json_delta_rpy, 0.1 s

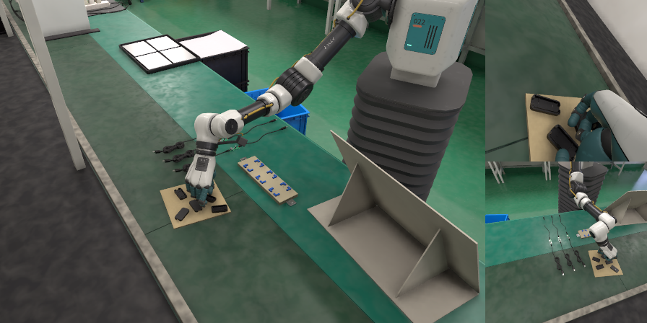R 594 -417 6, 4 1 -100, 96 29 4, 19, tips 17 23 106, 17 71 108, 6 43 74, -10 41 66, -21 39 59. Base. Camera 1271 106 810, -68 -40 -61, -50 86 -1

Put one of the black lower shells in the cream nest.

{"arm": {"position": {"x": -1.3, "y": 1.6, "z": -0.7}, "rotation": {"roll": 0.1, "pitch": 0.1, "yaw": 0.0}, "grip": 0.22}}
